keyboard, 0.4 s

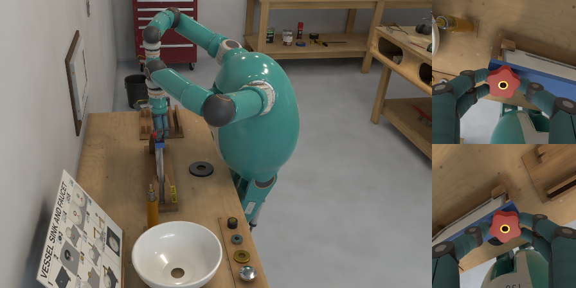R -241 743 1697, 0 100 0, 33 0 95, 36, tips 0 -26 146, 12 26 147, -12 27 147. L -177 744 1315, 1 100 1, -38 -1 92, 35, tips 0 26 145, 12 -26 147, -12 -25 146. Base. Camera 1069, 2 51 86, 100 -3 0

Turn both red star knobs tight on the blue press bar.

R> a1 w1 e50 x15 L> d2 s1 e50 x15 thumb 0 -1 -1 index 0 1 0
